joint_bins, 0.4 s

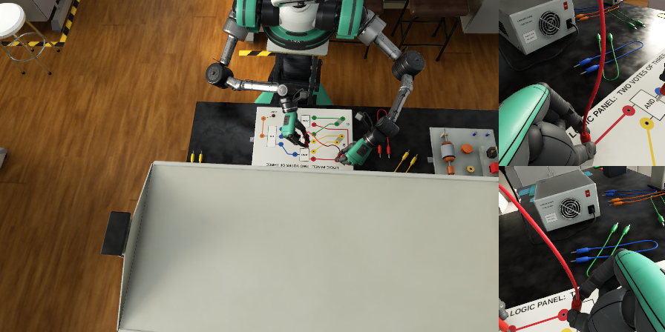R joints 71 21 -66 108 17 -74 117, 580 95 112, 31 68 -67, 91 -42 0, 2, tips 16 33 124, 17 55 126, 7 45 62, -10 43 56, -22 42 51. L joints 67 58 -46 86 98 -62 6, 603 233 80, -17 -48 -86, -94 33 0, 1, tips 15 -35 124, 16 -57 125, 6 -45 63, -10 -43 56, -22 -42 51. Torso joints 167. Base. Camera 1227 91 1396, -37 -14 -92, -17 98 -8

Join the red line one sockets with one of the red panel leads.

128 128 128 128 128 128 128 0 128 128 128 128 128 128 128 128 128 128 128 128 128 128 128 127 127 128 127 128 129 127 0 128 128 128 128 128 128 128 128 128 128 128 128 128 128 128 128 128 128 128
